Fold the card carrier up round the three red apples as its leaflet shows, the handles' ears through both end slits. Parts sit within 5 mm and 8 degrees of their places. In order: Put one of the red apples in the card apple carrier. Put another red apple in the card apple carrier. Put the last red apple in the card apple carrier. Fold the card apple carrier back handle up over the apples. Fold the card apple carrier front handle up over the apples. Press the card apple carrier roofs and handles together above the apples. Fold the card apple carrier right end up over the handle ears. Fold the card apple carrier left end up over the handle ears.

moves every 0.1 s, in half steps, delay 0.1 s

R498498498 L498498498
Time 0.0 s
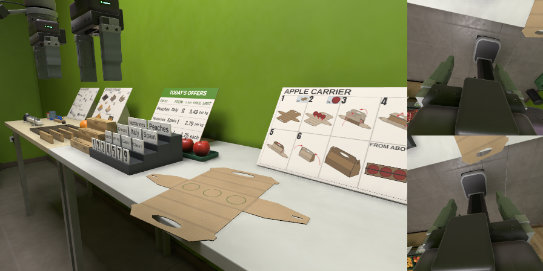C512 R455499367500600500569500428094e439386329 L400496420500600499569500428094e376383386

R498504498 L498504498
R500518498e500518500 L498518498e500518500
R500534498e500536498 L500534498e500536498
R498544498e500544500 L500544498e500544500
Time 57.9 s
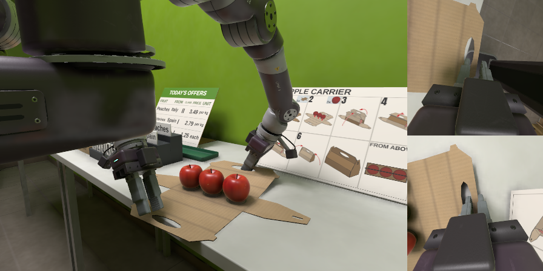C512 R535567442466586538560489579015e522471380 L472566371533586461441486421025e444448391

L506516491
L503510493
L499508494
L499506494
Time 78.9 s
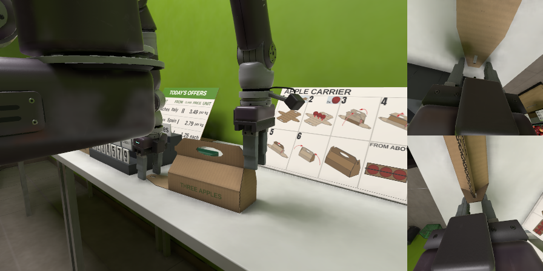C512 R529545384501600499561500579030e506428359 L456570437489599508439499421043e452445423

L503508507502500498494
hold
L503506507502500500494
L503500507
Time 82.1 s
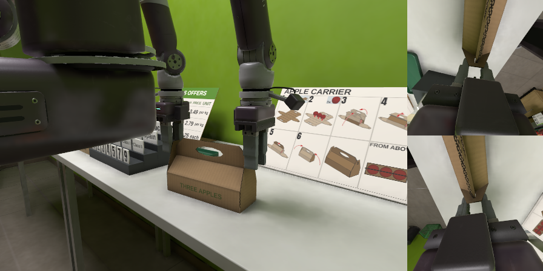C512 R529545384501600499561500579031e506427358 L478546422498600501439500421030e456423408

hold
hold
R508488491500500500540 L489490506498500500540
R517476483502500502540 L477478514498500500540
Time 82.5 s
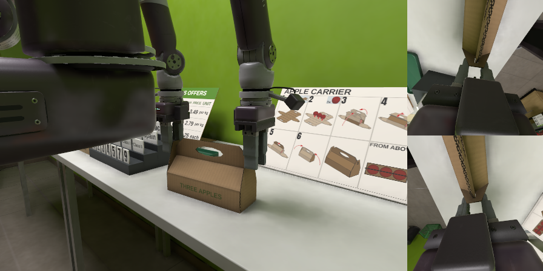C512 R529545384501600499561500579030e506427358 L477546422499600501439500421031e455423409

R525458474502500502540 L468458520498500498540
R528444469502500500527 L459442523500500498524
R527434464 L456434520500500500500
R524432468 L461432515
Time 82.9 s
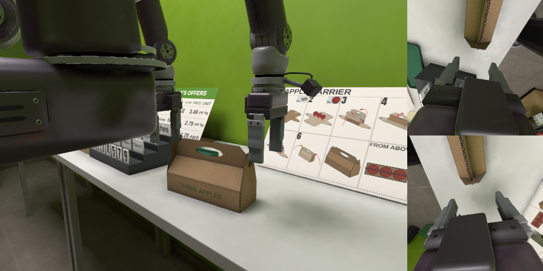C512 R536535378500600501561499579094e506419349 L470536426500600500439500421070e445413410

R517446475 L471446513
R512462482 L480464510
R508480491 L489480504
hold
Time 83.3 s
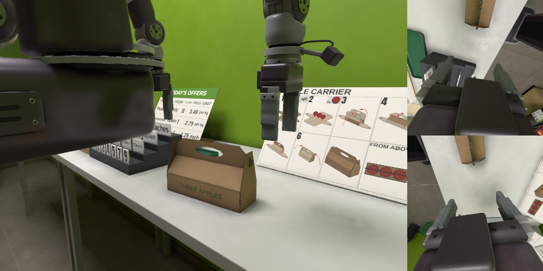C512 R539524373500600501561499579094e504414345 L465525429500600500439500421094e438407408

hold
hold
hold
hold
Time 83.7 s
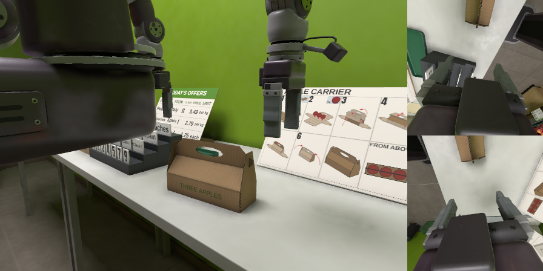C512 R540524373500600500561500579094e504414345 L465525429500600500439500421094e438407408

hold
hold
hold
hold
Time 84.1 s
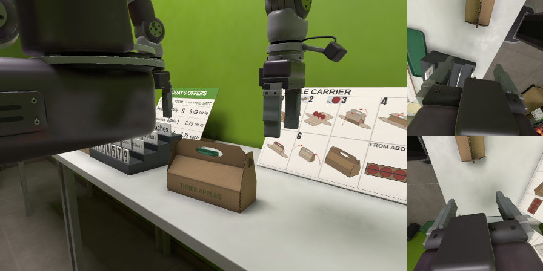C512 R540524373500600500561500579094e504414345 L465525429500600500439500421094e438407408

hold
hold
hold
hold
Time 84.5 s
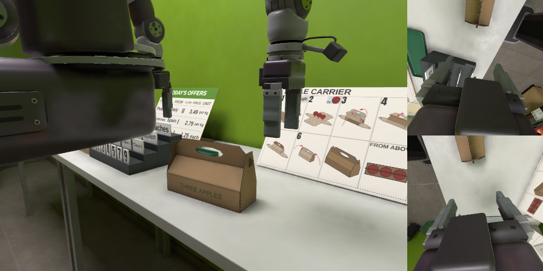C512 R540524373500600500561500579094e504414345 L465525429500600500439500421094e438407408

done
